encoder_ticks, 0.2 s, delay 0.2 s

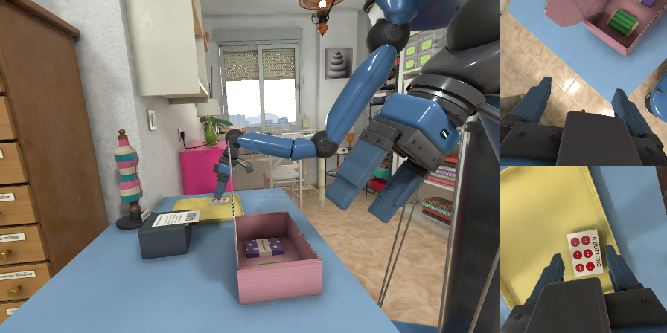R joints 29 24 78 3 -83 -8, 590 -479 45, 32 -11 -94, -34 -94 0, 64. L joints 1 6 134 13 -110 -70, 498 174 215, 49 -21 -85, -86 -28 -43, 94. Torso joints 677. Base. Camera 702 398 325, -26 -94 -20, -96 28 -6
2373,2320,2939,2084,1108,1952,64,2060,2120,3570,2200,798,1257,94,677,0,0,2048

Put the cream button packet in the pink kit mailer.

2371,2326,2879,2084,1164,1950,64,2060,2120,3570,2200,798,1257,94,677,0,0,2048
